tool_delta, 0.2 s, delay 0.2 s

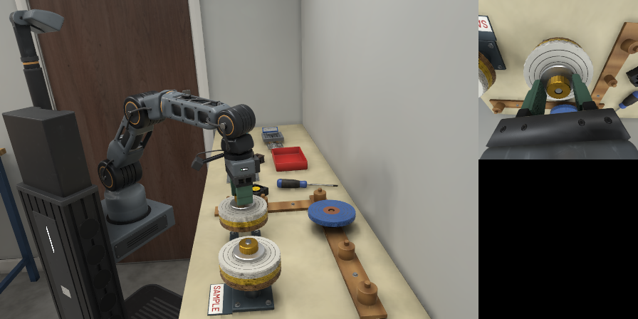R -24 396 809, 0 100 0, -25 0 97, 47. Base. Camera 535, -3 35 94, 100 8 0

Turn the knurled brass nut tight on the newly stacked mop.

R500500499500500396500 B500500500
